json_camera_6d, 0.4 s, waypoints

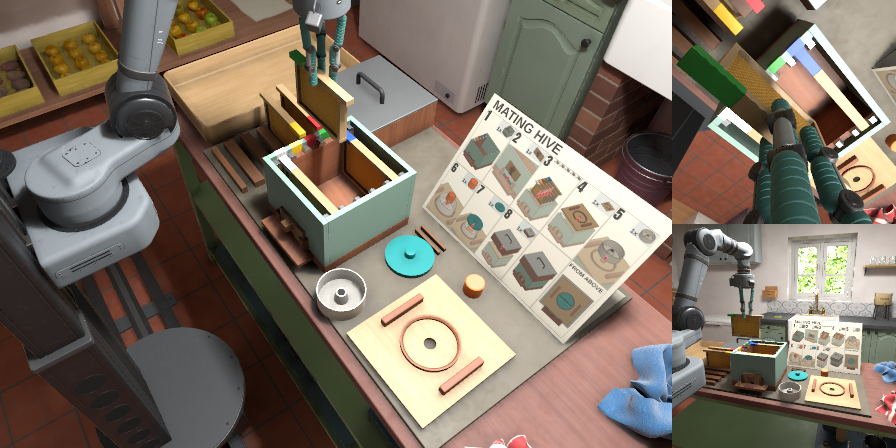R -26 -289 1003, -1 63 78, 81 -45 37, 27. Camera 942, 0 -63 -78
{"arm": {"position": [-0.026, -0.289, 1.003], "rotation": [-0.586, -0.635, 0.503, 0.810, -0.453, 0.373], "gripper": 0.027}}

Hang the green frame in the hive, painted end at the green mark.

{"arm": {"position": [0.042, -0.223, 0.988], "rotation": [-0.585, -0.632, 0.508, 0.811, -0.454, 0.369], "gripper": 0.000}}
